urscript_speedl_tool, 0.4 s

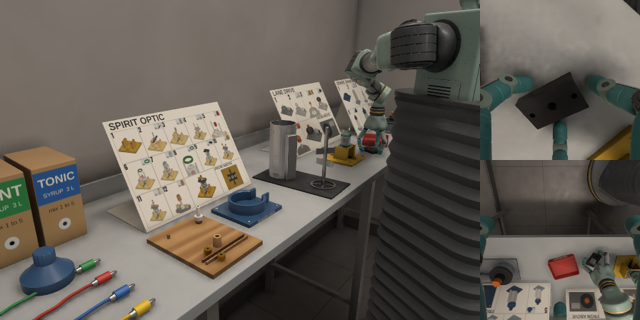R 868 87 1432, 0 100 0, -94 0 -33, 142, tips 0 -82 147, 71 41 147, -71 41 147. L 572 443 1468, 0 100 0, 38 0 -92, 67, tips 0 41 146, 36 -21 147, -36 -21 146. Base. Camera 458, 0 32 95, 100 1 0

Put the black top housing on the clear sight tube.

speedl(in_tool([0.000, 0.000, 0.000, 0.00, 0.00, 0.00]), a=5) # right
rq_move(0) # right
set_thumb([0.000, 0.000, 0.000]) # right
set_index([0.000, 0.000, 0.000]) # right
set_middle([0.000, 0.000, 0.000]) # right
speedl(in_tool([0.000, 0.000, 0.000, 0.00, 0.00, 0.00]), a=5) # left
rq_move(157) # left
set_thumb([0.000, -0.018, -0.003]) # left
set_index([-0.023, 0.015, -0.004]) # left
set_middle([0.023, 0.012, -0.003]) # left
set_base([0.000, 0.000, 0.000])
